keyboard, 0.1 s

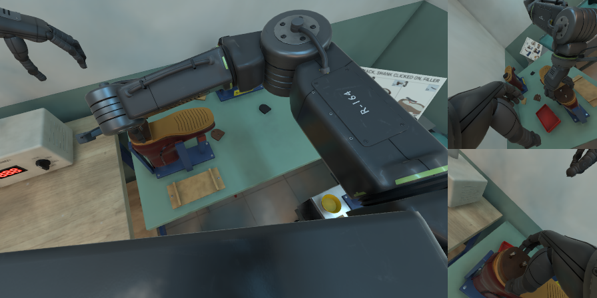R -228 408 289, -1 100 1, -40 -2 92, 57, tips 13 3 104, 20 73 105, 5 73 105, -9 36 47, -18 35 43. L -338 252 331, 0 100 0, -84 0 -54, 66, tips 13 0 105, 18 -79 105, 3 -79 105, -10 -79 102, -23 -79 90. Base. Head -5 61. Camera 662, 0 87 49, 100 0 0

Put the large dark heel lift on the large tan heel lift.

R> z2
